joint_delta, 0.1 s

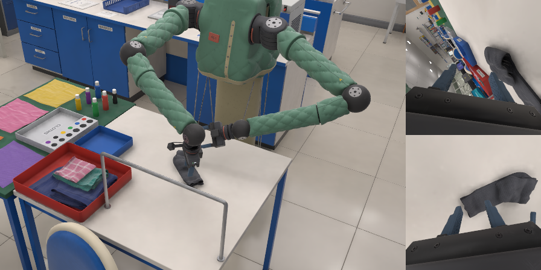R joints 89 0 -109 70 100 -84 -66, 793 196 92, -15 -18 -97, -70 -68 23, 48. L joints 69 65 -105 127 -79 0 -173, 593 125 104, 34 -87 -36, 53 49 -69, 69. Torso joints 728. Base. Camera 2056 918 1242, -74 -39 -56, -49 87 4

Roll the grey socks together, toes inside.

R496495501491502497491500 L437505571498476526484500 B500500500
